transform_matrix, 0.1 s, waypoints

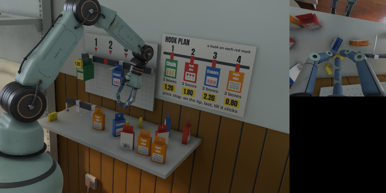R 421 -99 145, -30 14 -94, 41 91 0, 13, tips 0 -15 147, 13 7 147, -13 7 147. Base. Camera -575 -799 626, 81 48 -34, 53 -85 6
matrix: -0.861 0.411 -0.298 0.421 0.387 0.912 0.139 -0.099 0.329 0.004 -0.944 0.145; gripper: 0.013; thumb: 0.000 -0.015 0.147; index: 0.013 0.007 0.147; middle: -0.013 0.007 0.147
base: 0.000 0.000 0.000

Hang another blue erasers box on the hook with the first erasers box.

matrix: -0.862 0.410 -0.298 0.419 0.386 0.912 0.138 -0.095 0.328 0.003 -0.945 0.125; gripper: 0.017; thumb: 0.000 -0.017 0.147; index: 0.015 0.008 0.147; middle: -0.015 0.008 0.147
